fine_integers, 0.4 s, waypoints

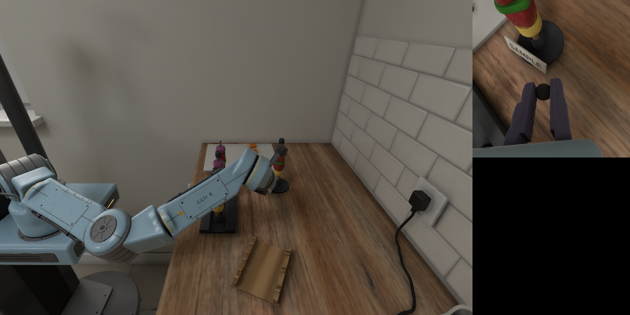R 778 18 76, 40 62 -67, 84 -54 -1, 17. Camera 668 -561 503, 0 87 -50, 100 0 1
77846,1760,7608,-22518,-12226,-9919,1675

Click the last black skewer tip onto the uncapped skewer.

69339,5615,20184,-25798,-7458,-11386,0
